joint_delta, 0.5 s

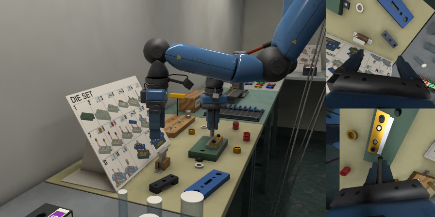R joints -28 0 95 0 -96 104, 395 -49 78, 0 0 -100, 97 23 0, 15. L joints 7 22 81 0 -103 -7, 564 272 162, 0 0 -100, 0 100 0, 94. Torso joints 807. Base. Camera 440 1158 450, 12 -96 -25, -99 -12 0

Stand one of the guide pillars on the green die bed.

R497499488502513504485 L500500501500500500500 B500500500
